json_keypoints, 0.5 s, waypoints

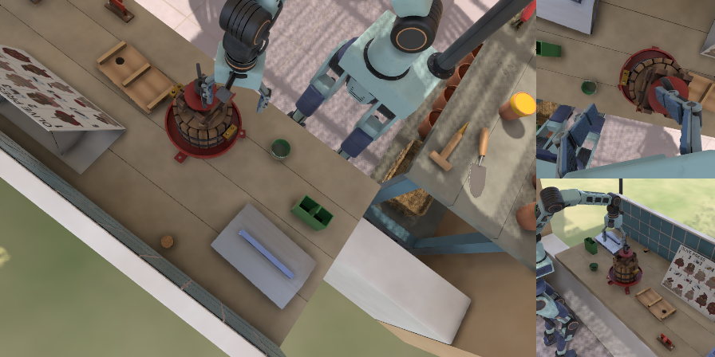R 482 -195 286, 1 0 -100, 57 -82 0, 112. Base. Camera 793 37 1019, -29 -6 -96, -66 73 16
{"arm": {"points": [481.6, -195.8, 406.5, 444.3, -141.1, 286.5, 520.1, -249.4, 286.5]}, "base": [0.0, 0.0, 0.000]}

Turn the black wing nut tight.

{"arm": {"points": [484.7, -268.0, 404.2, 448.2, -213.2, 284.1, 523.5, -322.0, 284.3]}, "base": [0.1, -0.1, 0.000]}
